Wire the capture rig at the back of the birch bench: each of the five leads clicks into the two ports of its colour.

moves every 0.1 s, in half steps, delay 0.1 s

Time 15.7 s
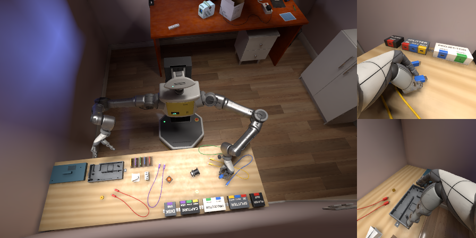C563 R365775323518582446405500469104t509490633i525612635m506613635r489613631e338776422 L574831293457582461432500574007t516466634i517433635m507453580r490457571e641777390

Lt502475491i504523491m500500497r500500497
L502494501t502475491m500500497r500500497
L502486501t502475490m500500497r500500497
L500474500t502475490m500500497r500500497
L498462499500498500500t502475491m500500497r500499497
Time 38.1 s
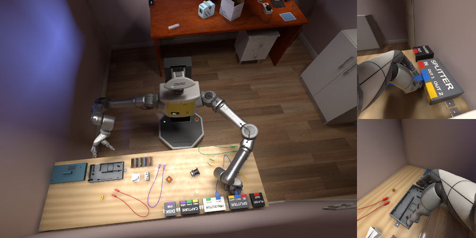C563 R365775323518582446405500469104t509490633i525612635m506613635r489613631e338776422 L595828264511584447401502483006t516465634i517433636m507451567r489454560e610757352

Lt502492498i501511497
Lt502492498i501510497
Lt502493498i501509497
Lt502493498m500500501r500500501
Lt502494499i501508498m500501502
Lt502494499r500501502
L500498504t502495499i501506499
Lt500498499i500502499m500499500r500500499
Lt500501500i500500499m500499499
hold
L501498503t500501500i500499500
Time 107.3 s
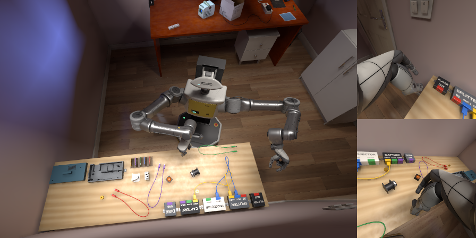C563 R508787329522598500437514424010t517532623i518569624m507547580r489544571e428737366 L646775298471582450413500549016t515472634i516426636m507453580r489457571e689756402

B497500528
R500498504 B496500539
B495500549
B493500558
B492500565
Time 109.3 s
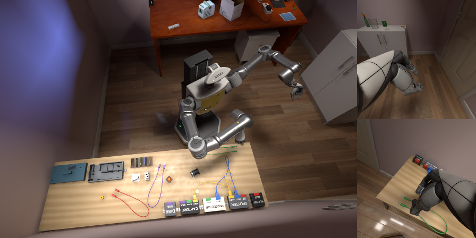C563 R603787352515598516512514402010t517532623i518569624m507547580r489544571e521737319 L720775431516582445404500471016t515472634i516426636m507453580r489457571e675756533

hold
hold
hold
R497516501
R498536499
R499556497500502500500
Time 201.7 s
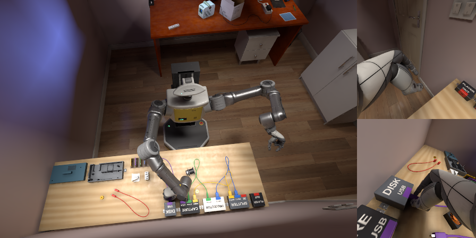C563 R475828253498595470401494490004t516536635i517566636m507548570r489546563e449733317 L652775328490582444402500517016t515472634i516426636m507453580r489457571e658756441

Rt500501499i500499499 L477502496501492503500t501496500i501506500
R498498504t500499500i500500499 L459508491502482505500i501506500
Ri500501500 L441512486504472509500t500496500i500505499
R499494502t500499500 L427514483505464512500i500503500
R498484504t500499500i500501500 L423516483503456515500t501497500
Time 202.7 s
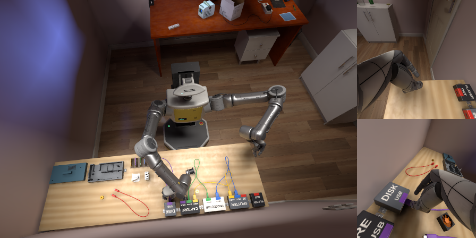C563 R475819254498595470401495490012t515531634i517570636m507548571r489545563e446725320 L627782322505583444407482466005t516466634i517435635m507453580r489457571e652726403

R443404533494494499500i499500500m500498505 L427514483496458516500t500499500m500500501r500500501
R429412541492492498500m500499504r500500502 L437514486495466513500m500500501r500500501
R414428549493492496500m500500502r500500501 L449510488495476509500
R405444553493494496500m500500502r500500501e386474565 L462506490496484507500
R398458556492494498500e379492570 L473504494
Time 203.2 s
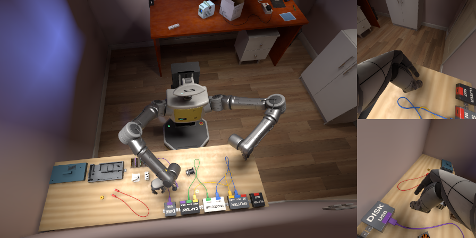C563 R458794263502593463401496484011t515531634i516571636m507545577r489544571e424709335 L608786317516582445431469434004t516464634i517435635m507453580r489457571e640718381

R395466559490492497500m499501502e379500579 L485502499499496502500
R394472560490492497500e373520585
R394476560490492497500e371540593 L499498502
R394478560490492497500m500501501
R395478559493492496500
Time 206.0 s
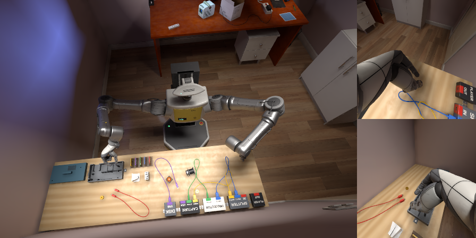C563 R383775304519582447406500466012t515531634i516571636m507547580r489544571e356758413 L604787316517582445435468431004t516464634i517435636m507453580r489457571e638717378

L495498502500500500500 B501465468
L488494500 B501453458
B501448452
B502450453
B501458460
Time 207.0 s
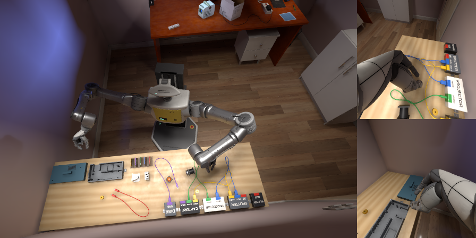C563 R326775332508582444401501486012t515531634i516571636m507547580r489544571e323757444 L545787297506582443422468446004t516464634i517435636m507453580r489457571e591718350

B512452455
B512448452
B511452455
B509463464
B506477477
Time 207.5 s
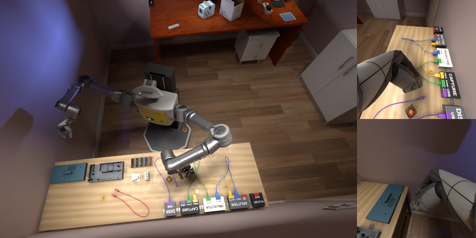C563 R286775355499582443400501503012t515531634i516571636m507547580r489544571e302758466 L497787285496582443414468460004t516464634i517435636m507453580r489457571e552717330

hold
hold
hold
hold
hold
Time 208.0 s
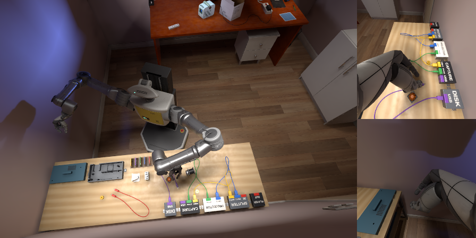C563 R279774362496582443400500507012t515531634i516571636m507547580r489544571e298758472 L487788284493582443413467463004t516464634i517435636m507453580r489457571e542718327

hold
hold
hold
L502516501
L500534500
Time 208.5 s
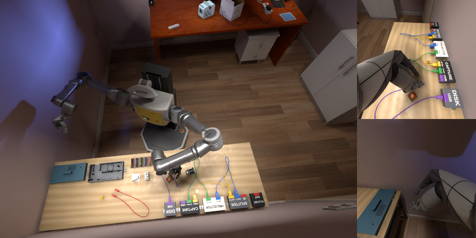C563 R278774362496582443400500507012t515531634i516571636m507547580r489544571e298758472 L486787284494582443413467463004t516464634i517435636m507453580r489457571e542717327

L501554498
R502498501 L501570498
L498584499
L498590499e475528466
L500584500e476526469
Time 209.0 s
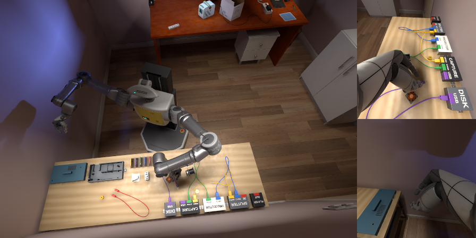C563 R278775362496582443400500507012t515531634i516571636m507547580r489544571e298758472 L485803283494582443413468463004t516464634i517435636m507453580r489457571e539723320

L500570500e481528472
L500552500e485522478
L502536501
L502522501
L502512501
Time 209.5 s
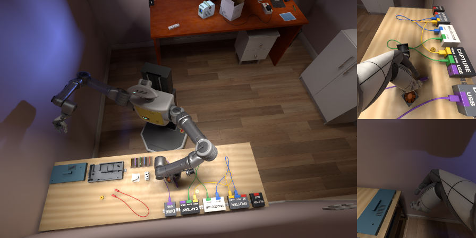C563 R278775362496582443400500507012t515531634i516571636m507547580r489544571e298758472 L485820282494582443413468463004t516464634i517435636m507453580r489457571e533729314

L502504501
hold
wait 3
L509504496
L516510491502498501500
L521514487502496501500
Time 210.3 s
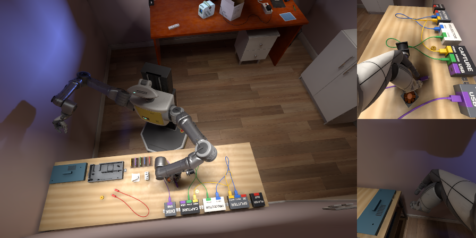C563 R278775362496582443400500507012t515531634i516571636m507547580r489544571e298758472 L485823282494582443413468463004t516464634i517435636m507453580r489457571e534730313

L522518485500496500500
L517520489
L513518493500498500500
L505518498
L502518501
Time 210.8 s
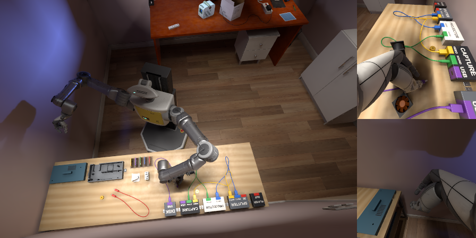C563 R278775362496582443400500507012t515531634i516571636m507547580r489544571e298758472 L490828279495582443414468461004t516464634i517435636m507453580r489457571e536733313

L496510500
L490502497
L489504494t500501501
L489504494
L489504496
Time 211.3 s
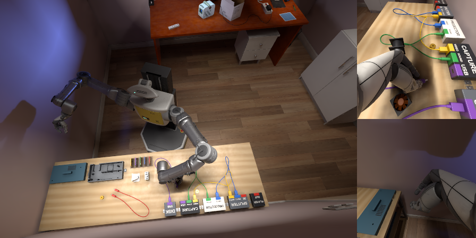C563 R278775362496582443400500507012t515531634i516571636m507547580r489544571e298758472 L488830278495582443414468460004t516464634i517435636m507453580r489457571e534734311

L490506497501500498500
L493504496504500493500
L495504497505500487500t501497500
L492504498508500482500
L490504497511502476500t501497499
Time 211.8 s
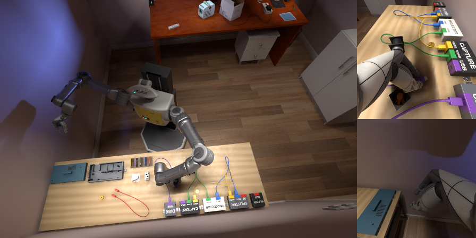C563 R278775362496582443400500507012t515531634i516571636m507547580r489544571e298758472 L486831277500584445413473460006t516466635i517435635m507453580r489457571e528735308

L490504497513502473500e432504474
L490504497512500475500t500497499i499500500
L495504497507500483500
hold
L502502501
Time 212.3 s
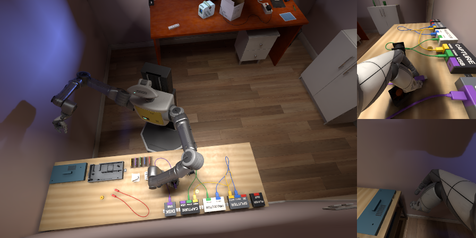C563 R278775362496582443400500507012t515531634i516571636m507547580r489544571e298758472 L484831276517587453409496459005t516464634i517433636m507453580r489457571e514736303

hold
Li500502500
Lt501497499
Lt501494499i501505499
Lt501486496i502514495m500500497r500499498
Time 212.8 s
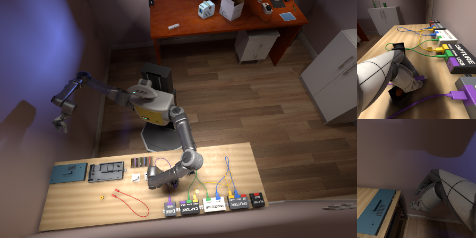C563 R278775362496582443400500507012t515531634i516571636m507547580r489544571e298758472 L484831276518587453409496459004t516464634i517434636m507453580r489457571e513736303

Lt502478492i504523491r500500497
Lt503475490i505526489m500500496r500500497
Lt503475490m500500497r500500497
L502498501t503475490m500500497r500500497
L502492501t503475490m500500497r500500497
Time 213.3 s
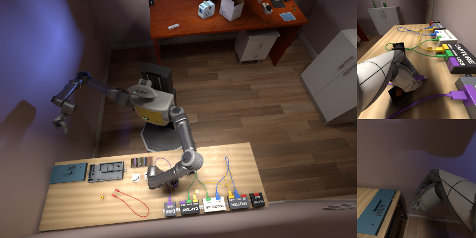C563 R278775362496582443400500507012t515531634i516571636m507547580r489544571e298758472 L484831276518587453409496459002t516462634i517435635m507452576r489456567e513736303

L502478501t502479492i504522491m500500497r500500497
L503464499t501486496i503515495m500500497r500499497
L510452494500508500500t501489497i502512496m500500497r500499497
L521446487500516500500t501489496m500500497r500499497
L540462469500526500500t501488496m500500497
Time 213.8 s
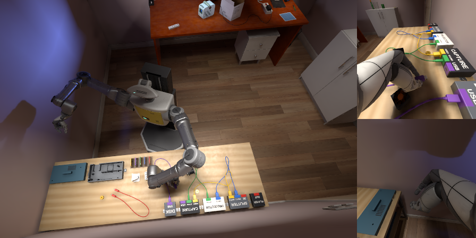C563 R278775362496582443400500507012t515531634i516571636m507547580r489544571e298758472 L484825275516587453408496461003t516463634i517435635m507452572r489456563e516732305

L555486455500532500500t501488496m500500497r500499498
L554510448500528500500t501487496i502513496m500499498r500498499
L544524453500520500500t501484495i502515495
L527528463498512499500t502482494i503518494
L514526474t502479492i504520492e495512493
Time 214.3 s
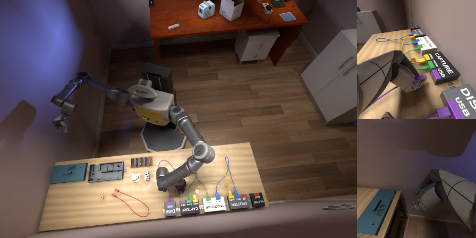C563 R278774362496582443400500507012t515531634i516571636m507547580r489544571e298758472 L496823263504587451401496484003t516463634i517435635m507451568r489453560e530730311

L506520485t502477492i504523491e489508492
L503512495t502479493i503521492
L503506499t501487496i501513496
Lt501489496i502511496
Lt501489496
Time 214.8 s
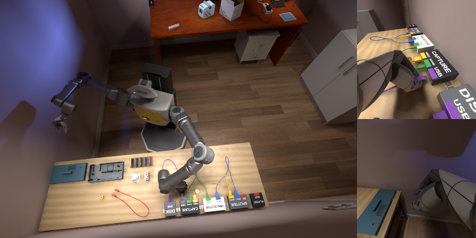C563 R278775362496582443400500507012t515531634i516571636m507547580r489544571e298758472 L497827260504587450401496485003t516463634i517435636m507451568r489453560e529732310

Lt501488497i502512496
Lt501488497
hold
Lt501488496
hold
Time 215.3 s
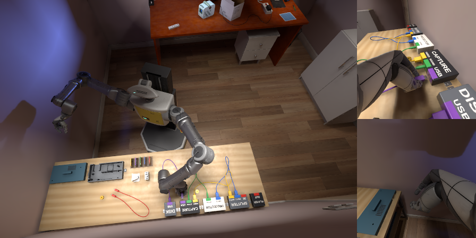C563 R278775362496582443400500507012t515531634i516571636m507547580r489544571e298758472 L497827260504587450401496485004t516463634i517435635m507451568r489453560e529733310

L502498501
L500496496508498493500
L499496490514496487500
L499498486510496490500
L503500486
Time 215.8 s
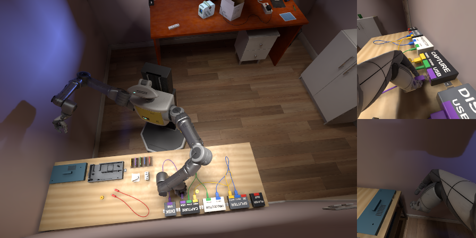C563 R278775362496582443400500507012t515531634i516571636m507547580r489544571e298758472 L497827259510589456401503484004t516463634i517435635m507451568r489453560e526733308

L505500491
L506502497
L505504498t501487496
L505506496t501485495i502514495
L504502493t502482494i503517494
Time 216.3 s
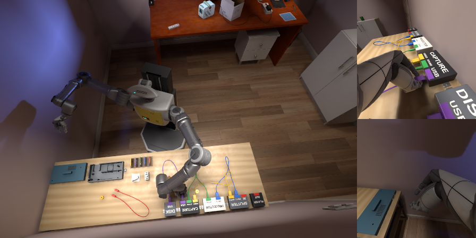C563 R278775362496582443400500507012t515531634i516571636m507547580r489544571e298758472 L498828257511589457401504483004t516463634i517435635m507451568r489453560e525734307

L503498490t502480493i503519493
Lt502478492i504521492
Lt502476491i504523491
Lt502476491
Lt502476491
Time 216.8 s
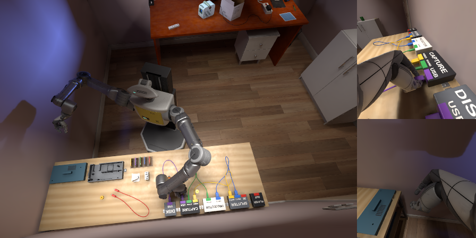C563 R278775362496582443400500507012t515531634i516571636m507547580r489544571e298758472 L498827256511589457402504483003t516463634i517436635m507451568r489453560e524734307

Lt502476491
Lt502476491
Lt503472488i505528487
L504502493t505461480i508538479
L504504493t505460479i508539478
L504504489t505460479
L505504487t505461479i508540477
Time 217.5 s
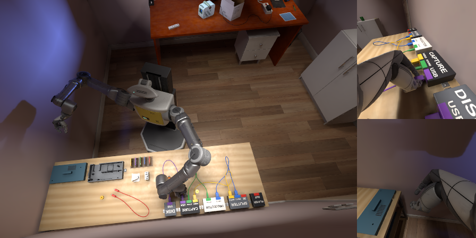C563 R278775362496582443400500507012t515531634i516571636m507547580r489544571e298758472 L498828256511590457401504483002t517462634i517435635m507451568r489453560e524734307

L505504482t505461479
L506506481t505461479
L506506476t505461479
L506506481t505461479
L506506481t505461479
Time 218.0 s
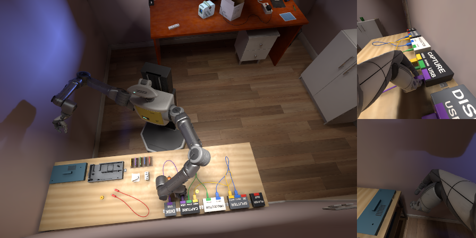C563 R278775362496582443400500507012t515531634i516571636m507547580r489544571e298758472 L498828255511590457402504483001t517461633i517435635m507451568r489453560e524735307

Lt505461479
Lt505461479
Lt505461479
Lt505461479
Lt505461479
L506504485t505464482i508537480
L506502494t503471487i506531486m500500499
L504500500t502478492i504523491
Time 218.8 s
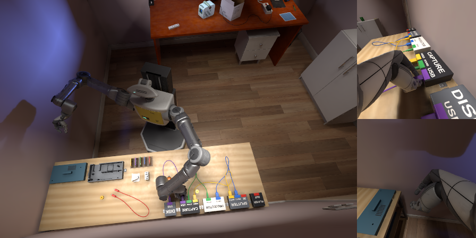C563 R278775362496582443400500507012t515531634i516571636m507547580r489544571e298757472 L498828254511590457402504483001t517461633i517435635m507451568r489453560e524735307

L503498504t501483495i503518494
L503498504t501486496i502515495
L503498504t501488496i502512496
L502498505t501490497i502511497m500500501
Lt500494498i501507498
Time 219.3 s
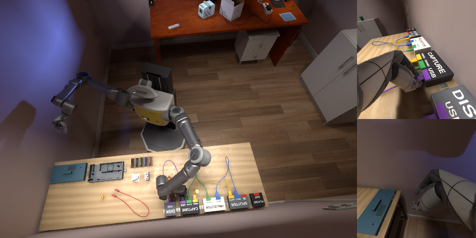C563 R278775362496582443400500507012t515531634i516571636m507547580r489544571e298758472 L498828255511589456401504483003t516463634i517435636m507451567r489453560e524734307

Lt501495499i501505499m500501503r500501502
Li501506498m500501503r500501503
hold
Lt501493498
Li500507498
Lt501495499i500505499
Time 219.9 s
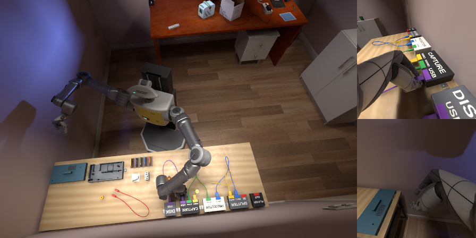C563 R278775362496582443400500507012t515531634i516571636m507547580r489544571e298758472 L498828255511589456401504483004t516464634i517434636m507452570r489454563e524734307

Lt500498500i500502500
Lt500501500i501500500
L503500504i501499500
Lt500501500
Lt500501500i500499500
Lt499503500i499497500
Lt499506499i499496499m500500502r500501502
Lt499504499m500502504r500502505
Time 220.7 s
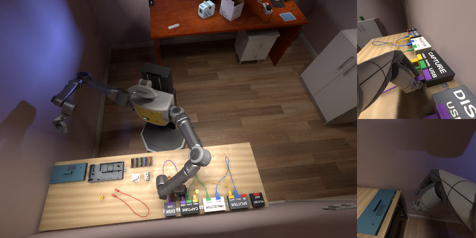C563 R278775362496582443400500507012t515531634i516571636m507547580r489544571e298758472 L498828255511589456401504483008t516466635i517432636m507452570r489454563e525734307

Lt500502500m500502505r500501505
Lm499501504r500501505
hold
L501498498m500500502r500501502
L502490501m500500502r500500501
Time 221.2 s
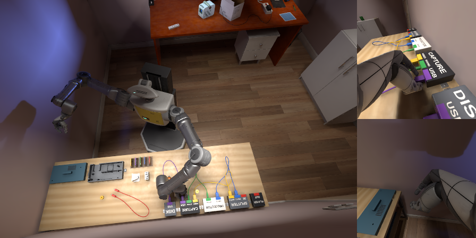C563 R278775362496582443400500507012t515531634i516571636m507547580r489544571e298758472 L498828255511589456401504483012t515470634i517429635m507454576r489456570e525734307

L503480504m500500503r500500501
L501464507
L500452512m500499502
L499438522e511464522
L499430531
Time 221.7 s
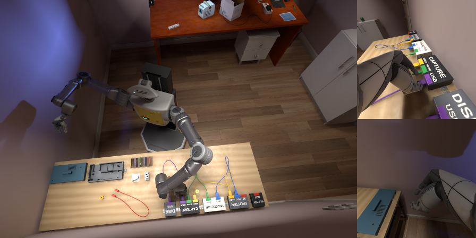C563 R278775362496582443400500507012t515531634i516571636m507547580r489544571e298758472 L498819257511589456401504483012t515470634i517429635m507454580r489457571e527731310

L498440529
L499458522
L500478512
hold
hold
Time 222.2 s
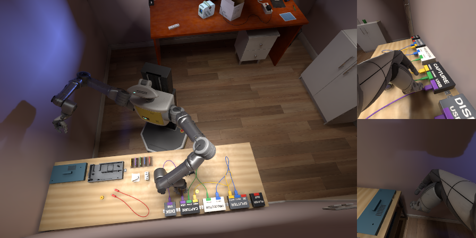C563 R278775362496582443400500507012t515531634i516571636m507547580r489544571e298758472 L497808263511589456401504483013t515470634i517429635m507453580r489457571e530723315

hold
hold
L488484500499506502500t501496500i500502500
L472468501498514504500i500503500
L453456502498522504500i500504500
L437452502497528505500t500496499i500502500
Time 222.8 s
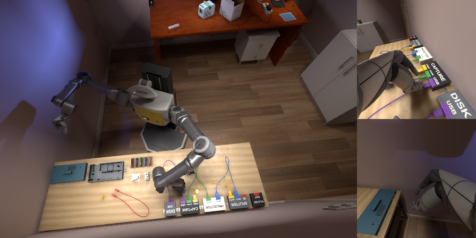C563 R278775362496582443400500507012t515531634i516571636m507547580r489544571e298758472 L493803262506589455401502490008t516467634i517431635m507453580r489457571e530722316

L421456502498536508500t501491497i501507498m500500498r500500498
L413464500498542508500t500500499i500499500m500499500r499500500e479476505
L409472500498546508500t500497499i500504499m500500499r500500499e477480501
L409480500498548508500t500492498i501509498m500500497r500499497e482488499
L411490497499548511500t501486496i502514495r500500497e488498498
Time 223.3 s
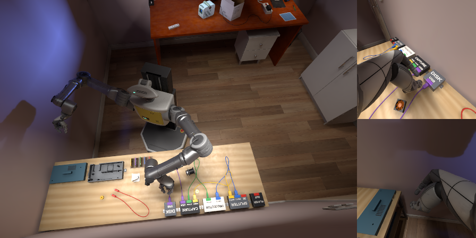C563 R278775362496582443400500507012t515531634i516571636m507547580r489544571e298758472 L469794262485588455404496526001t517462633i517435634m507453579r489456570e525716318

L412496497500550512500t501489496i502511496m500500497r500500497e491504495
L415498497500550512500t498511503i498490503m500500502r500501504e495506493
L417500498501550510500m500501504r500500504
L418502496503548511500
L418502496503550511500m500500502
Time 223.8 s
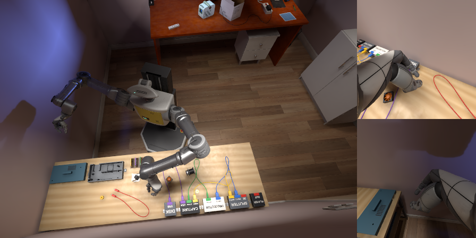C563 R278775362496582443400500507012t515531634i516571636m507547580r489544571e298758472 L444793262460586469425489566004t516464634i517434635m507454579r489457571e522716316

L416502495503550511500
L417502493504550509500
L417502493506550510500
L414504494506548510500e475532475
L413510493507548508500e466538470
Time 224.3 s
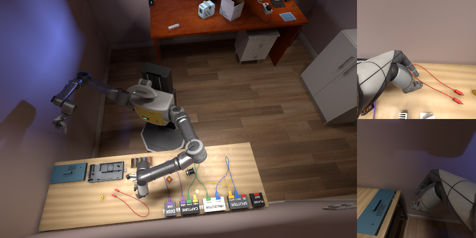C563 R278775362496582443400500507012t515531634i516571636m507547580r489544571e298758472 L420794261445584496463481591007t516466634i516433635m507453580r489456571e519722311

L413516493507548508500e458550463
L414528491508548507500
L415542492508546507500
L420558492508544507500
L429570493508542507500
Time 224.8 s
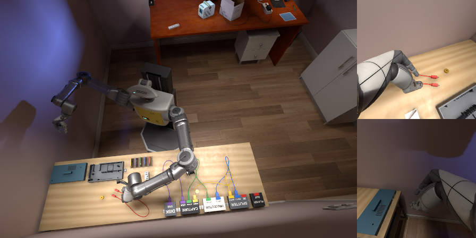C563 R278775362496582443400500507012t515531634i516571636m507547580r489544571e298758472 L396801261447581526506473596007t516466634i516433635m507453580r489456571e507736302

L446576495507536504500
L463574496505530503500
L476560498505522503500
L487546499503514504500
L494530499501508503500
